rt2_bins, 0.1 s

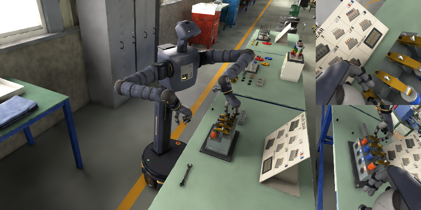R 450 -366 1088, 0 0 -100, 24 97 0, 24, tips 15 27 124, 23 66 126, 7 66 126, -10 40 66, -21 39 59. L 521 3 1027, 0 1 -100, -100 2 0, 25, tips 19 -27 124, 24 -66 125, 7 -67 125, -10 -40 66, -21 -39 60. Base. Camera 1141 -1124 1823, -65 55 -53, 63 78 3

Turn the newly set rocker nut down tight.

0 128 128 128 128 128 128 193 128 128 128 128 128 128 128 128 128 128 128 128 128 128 128 124 129 128 128 128 128 183 128 128 128 128 128 128 128 128 128 128 128 128 128 128 128 128 128 128
